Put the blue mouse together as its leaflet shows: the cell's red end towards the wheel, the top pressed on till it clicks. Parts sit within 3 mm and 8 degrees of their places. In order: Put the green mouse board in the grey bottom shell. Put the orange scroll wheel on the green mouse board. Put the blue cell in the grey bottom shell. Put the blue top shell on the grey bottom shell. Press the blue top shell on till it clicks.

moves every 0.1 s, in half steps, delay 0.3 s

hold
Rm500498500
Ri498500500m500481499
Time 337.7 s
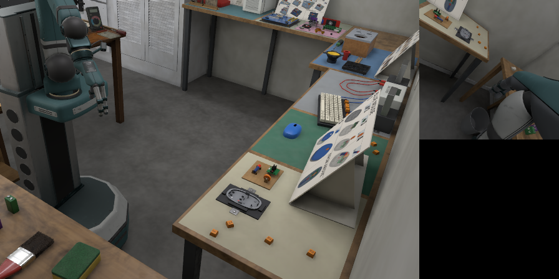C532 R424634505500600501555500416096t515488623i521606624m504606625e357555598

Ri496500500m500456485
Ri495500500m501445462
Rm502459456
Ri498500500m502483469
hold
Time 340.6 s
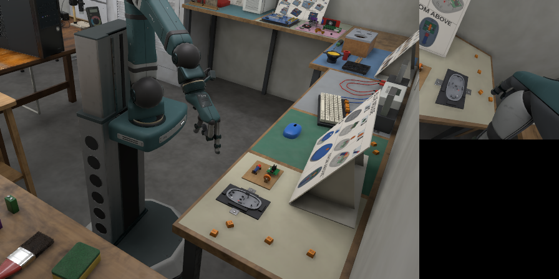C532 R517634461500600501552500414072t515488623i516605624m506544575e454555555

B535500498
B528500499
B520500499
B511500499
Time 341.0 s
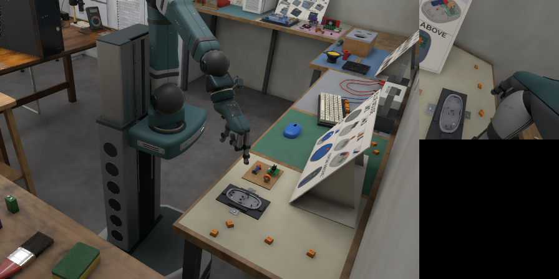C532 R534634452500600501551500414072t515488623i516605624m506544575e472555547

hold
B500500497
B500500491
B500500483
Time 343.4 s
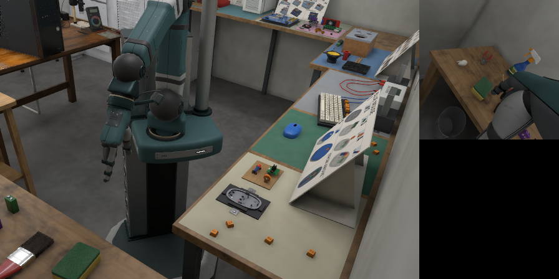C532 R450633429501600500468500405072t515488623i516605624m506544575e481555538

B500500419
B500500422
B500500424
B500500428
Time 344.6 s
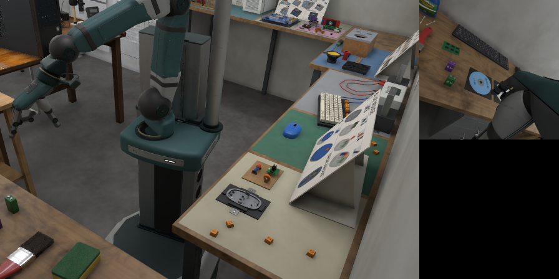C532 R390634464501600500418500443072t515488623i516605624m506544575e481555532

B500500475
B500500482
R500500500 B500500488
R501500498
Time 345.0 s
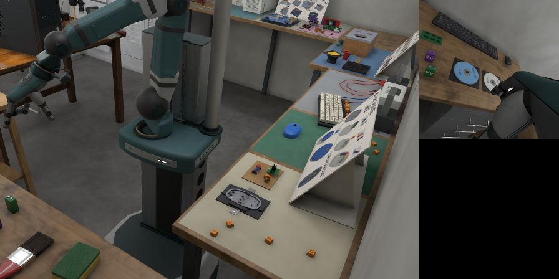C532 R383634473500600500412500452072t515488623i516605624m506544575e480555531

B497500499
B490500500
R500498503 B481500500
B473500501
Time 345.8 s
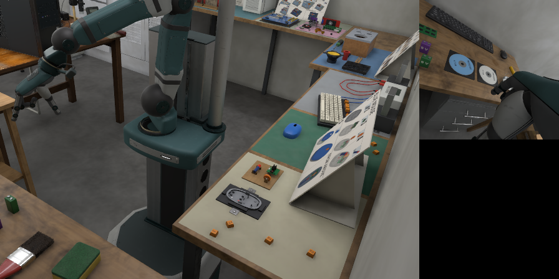C532 R387634485501600500411500454072t515488623i516605624m506544575e486555541

B440500500
B436500499
B433500499
B431500499
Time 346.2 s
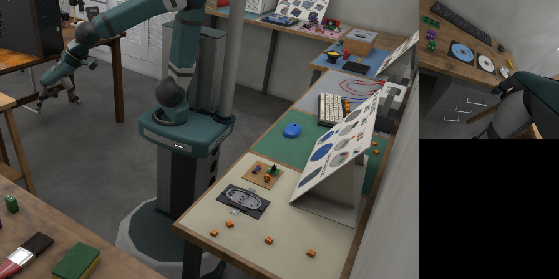C532 R398634505501600500411500454072t515488623i516605624m506544575e497555562

B430500499
B430500499
B432500499
B433500499
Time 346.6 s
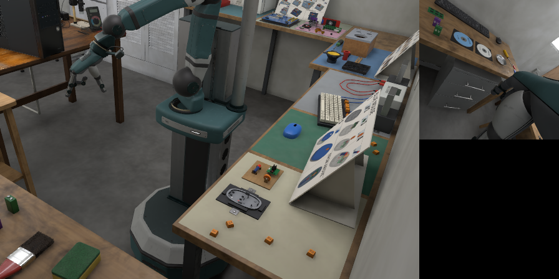C532 R413633532500600500411500454072t515488623i516605624m506544575e511555588

B437500499
B441500500
B446500500
B452500500
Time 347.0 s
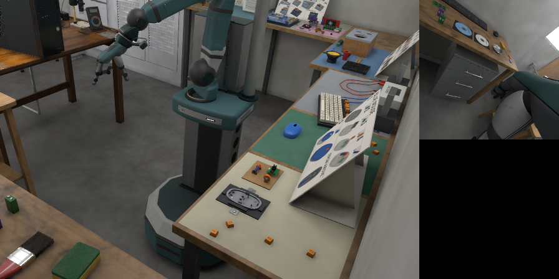C532 R426633558500600499411500454072t515488623i516605624m506544575e525555614

B458500499
B466500499
B474500500
B482500500
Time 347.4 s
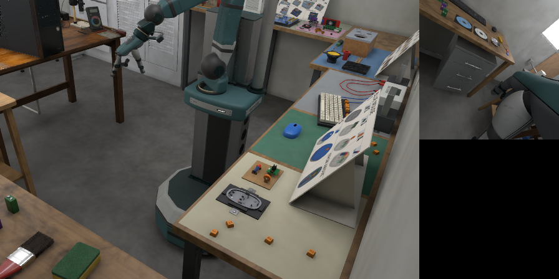C532 R437633577500600499411500454072t515488623i516605624m506544575e535555633

B490500500
hold
hold
hold
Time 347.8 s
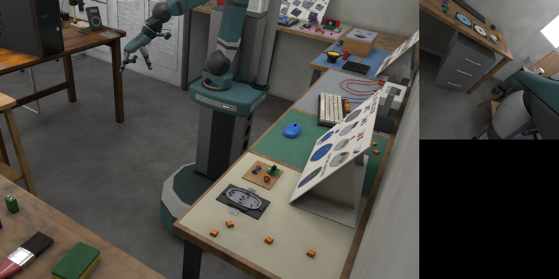C532 R441633585500600499411500454072t515488623i516605624m506544575e540555640

hold
R503504482497498500500t500505501i500495501
R506508465496496499500t500512501i500489501
R510510450493496500500t500513501i500486501
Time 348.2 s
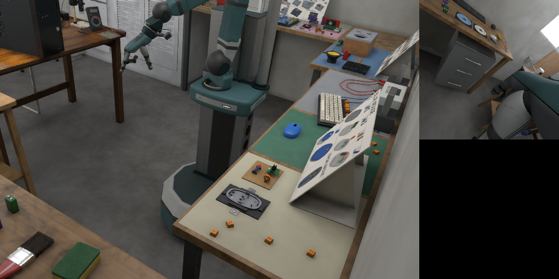C532 R441633585500600500411500454072t515488623i516605624m506544575e539555640

R515512436490494500500t500513500i500487500
R526516415487492498500t500512500i500487500
R536520397485490496500t500513500i500487500
R545522392484488495500t500513500i500487500
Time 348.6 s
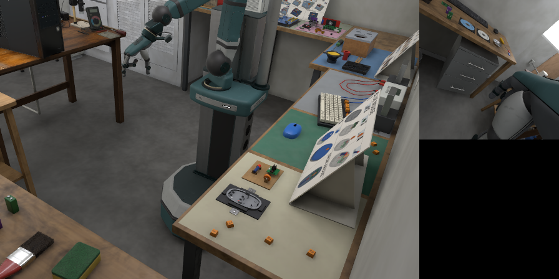C532 R442635574501600495413498451050t515502624i516590625m506544575e536555640

R555522389484488495500t500511500i500488500
R564522390482488494500t500509500i500490500
R571522394483488492500t500509500i500496500
R578522398483488492500t500498500
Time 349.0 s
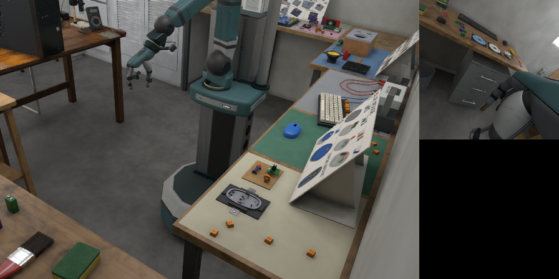C532 R451640552504599484417495445027t515517624i516574625m506544575e528554636

R584522403484488491500t501508498i501489498m500500498
R590520410486488489500t500503500i499498500m500500499
R594520413486488489500t501511498i501491498m500500499
R599520417486488489500t499500501i499504501m500500501
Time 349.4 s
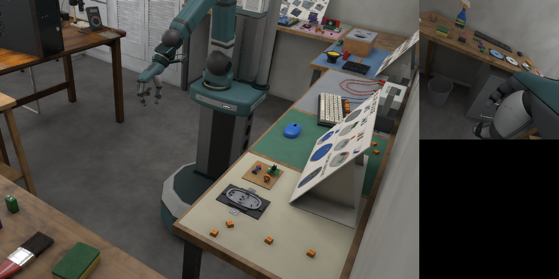C532 R466645530512596474422493438018t515522624i516567625m506544574e522554629

R603520425487488488500
R608520431487488488500
R612520436488488486500t500498500
R614520440488488486500
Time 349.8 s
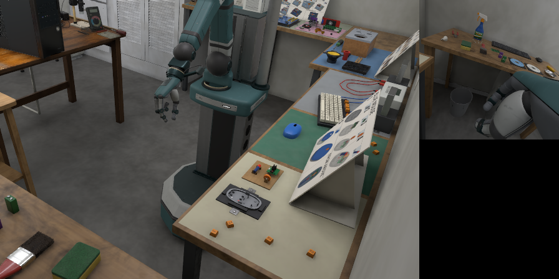C532 R486649513522592467427493432012t515528624i516566625m506544574e520555620

R617518447490486487500
R619518454491486486500
R621520461492488484500
R624520467492488484500
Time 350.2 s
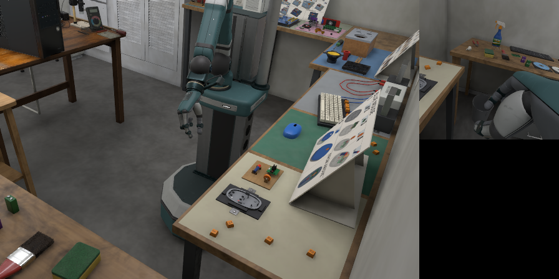C532 R509653499533586462433494426015t515526624i515567625m506544574e521557611

R623518472494486485500
R620516479494488485500
R611516485495488486500
R592512491497490488500
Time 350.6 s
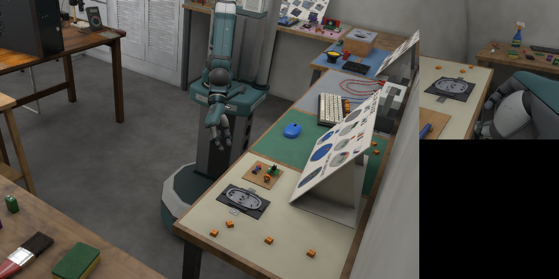C532 R535657492546580462440496420015t515526624i515567625m506544574e525559602

R574510495497492490500
R560508500499494492500
R547506500498496493500
R529502501498496496500
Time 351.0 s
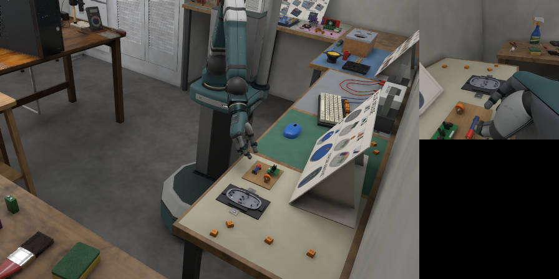C532 R554660489555575463446499416015t515526624i515567625m506544574e530562597

R512500501
hold
hold
R513508492500498500500
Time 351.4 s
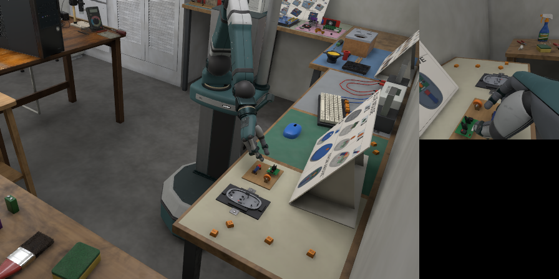C532 R561660489558573464448500415015t515526624i515567625m506544574e531563595

R525518486500496500500
R533524482500494500500
R535524483500494500500
R526524489
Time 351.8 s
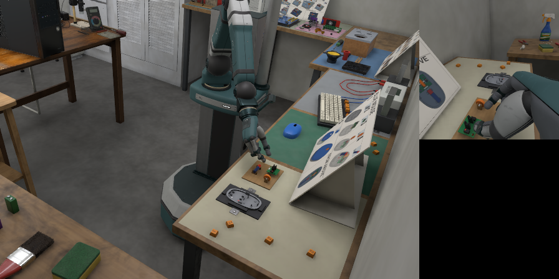C532 R564662487559573465449500414015t515526624i515567625m506544574e533564593

R513522492
R505512496
R503504500500500500500
hold
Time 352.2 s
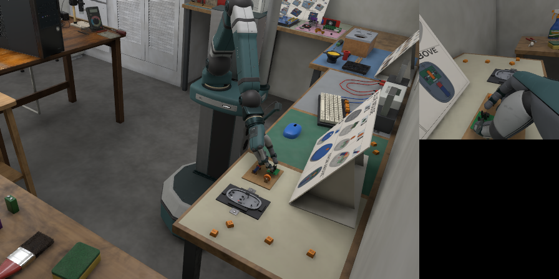C532 R569668485560573467452500412015t515526624i515567625m506544574e535567587

hold
Rt500505500i500495500
hold
Rt500505500i500494500
Rt500504500i500494500
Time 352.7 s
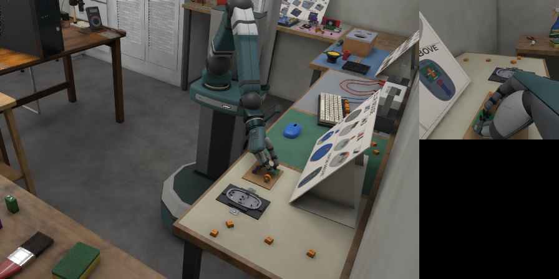C532 R570668484560573467452500412014t515526624i515567626m506544574e535568587

Rt500504500i501494500
Rt500499500i500498500
Rt500503499i501495498m500500499
Rt500508498i501491497m500500497
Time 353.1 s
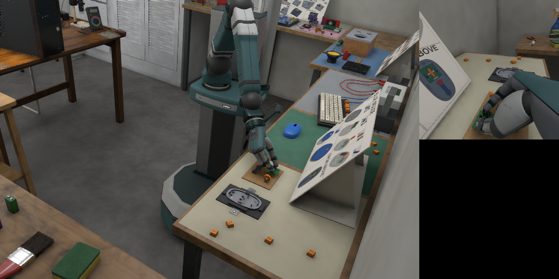C532 R570668484560573467452500412006t515531625i515561626m506544574e535568587

R500498500t501511497i502489496
R500486500m500500497
R500472500m500500497
R499466502m500500497
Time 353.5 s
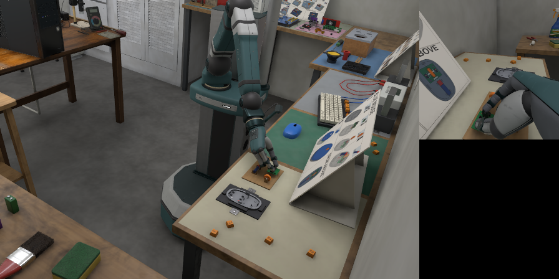C532 R570668484560573467452500412006t515530625i516560626m506544572e535568587

R499468502m500500497
R500478500
Rm500500497
hold
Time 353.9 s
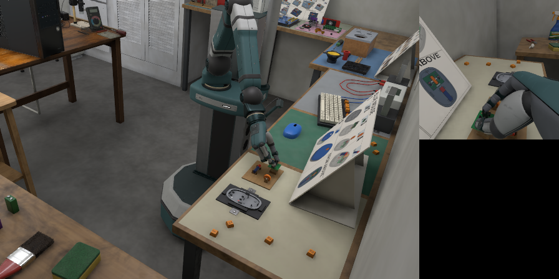C532 R569661485560573467452500412006t515530625i516560626m506544568e534565591

Rm500500497
B501500500
Rm500501497 B508500500
B522500500
B537500500
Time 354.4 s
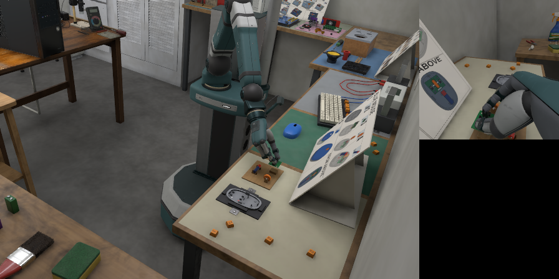C532 R569660485560573467452500412006t515531625i516560626m507544565e534565591

B548500500
B554500500
B555500500
B551500500
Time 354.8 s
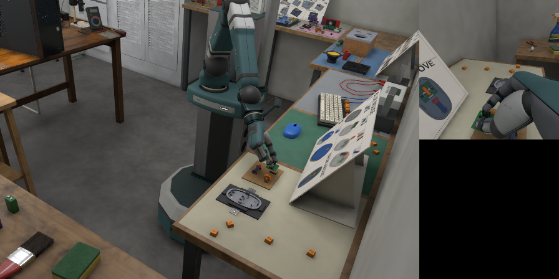C532 R564660474560573467452500412007t515531625i516560626m507545563e527565579

B541500500
B528500500
B513500500
hold
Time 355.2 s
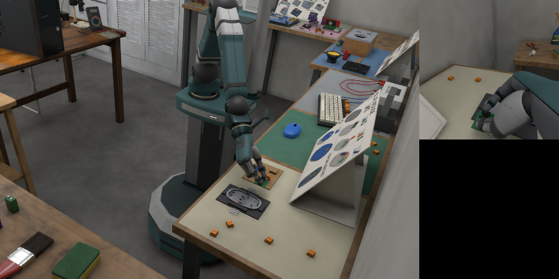C532 R553661454560573467452500412007t515531625i516560626m507545563e517565560

hold
hold
hold
R493500492
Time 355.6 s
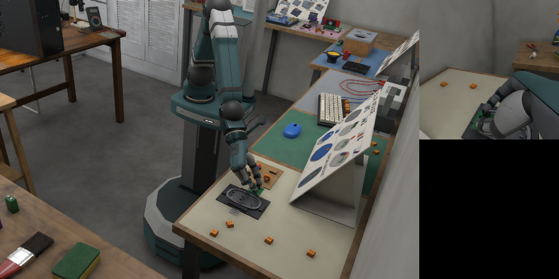C532 R551660450560573467452500412007t515531625i516560626m507545563e515565557

R486502485500502500500
R482512481500504500500
R482520481
R488522489499502502500
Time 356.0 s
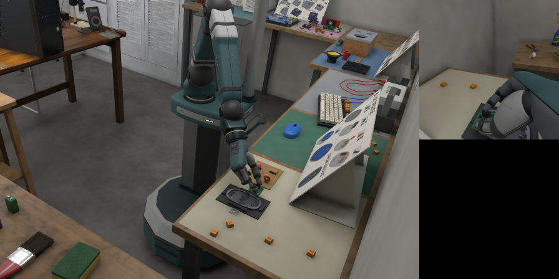C532 R550661449560573467451500413007t515531625i516560626m507545563e515565556

R494518495
R497510498
hold
hold
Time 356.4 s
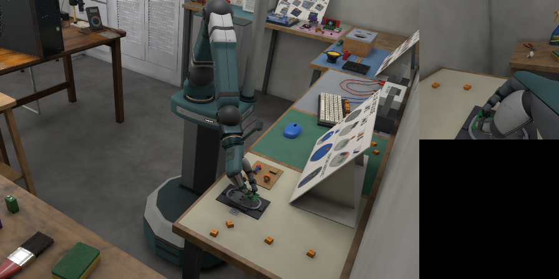C532 R547665446559573466450500413007t515531625i516560626m507545563e515568552

hold
R499502502
R500506503
R502510501502500501500
R500512500
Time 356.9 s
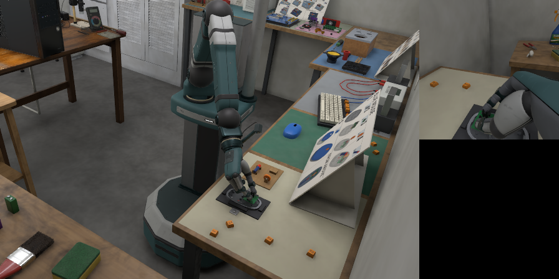C532 R546666446559573465450499414007t515531625i516560626m507545563e515568552

R500512500
R500510500
R500506500
hold
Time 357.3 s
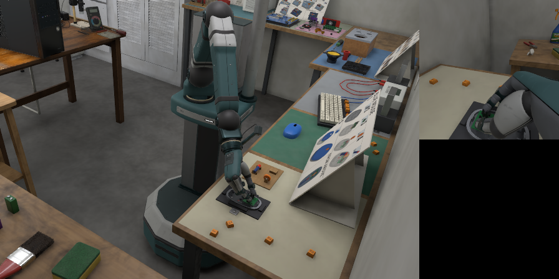C532 R546668446558574466450500413007t515531625i516560626m507545563e515569550

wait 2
Rt501509498i501491497m500500501
Rt500502499i500499499m500498503
R500498500t500494500i500509500m500498509
R500494500t499491500i499512500m500499506
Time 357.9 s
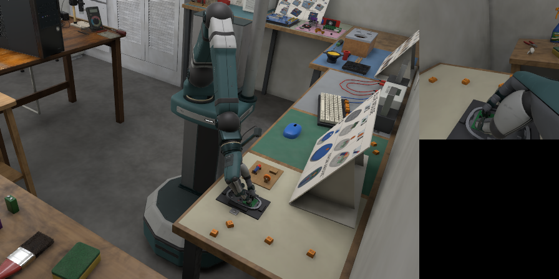C532 R546669446558574466450500413007t515531625i516560626m507545563e515569550

R500482500t500491500i499511500m500500504
R500472503t500495500m500500502
R504468505499496504500i500501500m500500502
R507472508499490512500m500500504
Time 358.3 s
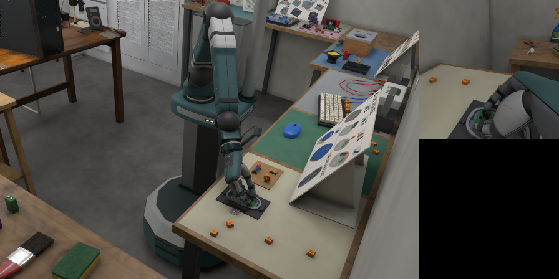C532 R546668446558574466450500413017t515525624i515569626m507543570e515569551

R513482512496482519500
R518492519494474528500
R525496526493466537500
R528498533491460543500
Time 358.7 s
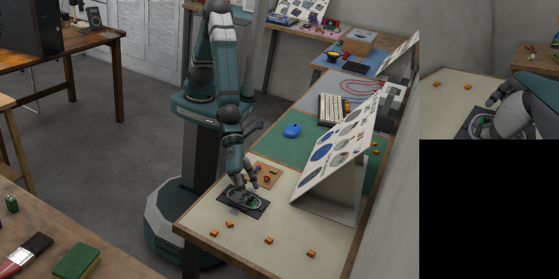C532 R547662447556577468455496411021t515521624i515572626m507543573e515566555

R531498538489454549500
R535498541488450553500
R535498541486448552500
R535500543485448551500
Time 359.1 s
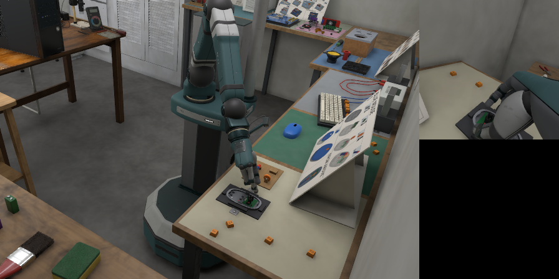C532 R552662453538589476483481403021t515521624i515572626m507543574e516564559

R532500544485448551500
R529500544485448551500
R529502544484448548500
R526502542482452544500
